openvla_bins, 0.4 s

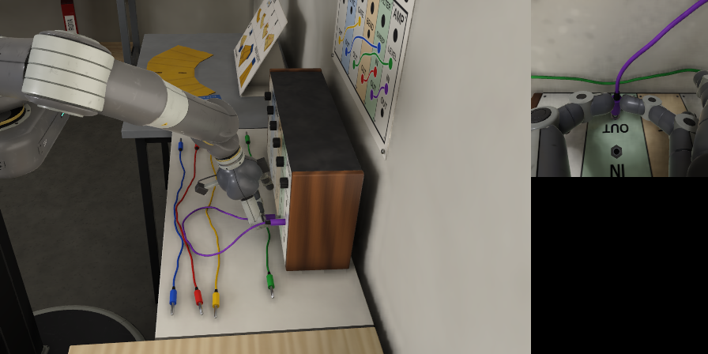R -10 90 1258, 35 71 62, -10 -63 77, 5, tips 0 -18 159, 30 98 175, 0 10 161, -30 98 174. Camera 835, 3 -82 -57

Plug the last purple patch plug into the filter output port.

120 131 128 128 126 126 24 128 120 132 128 142 118 128 143 134 128 142 118
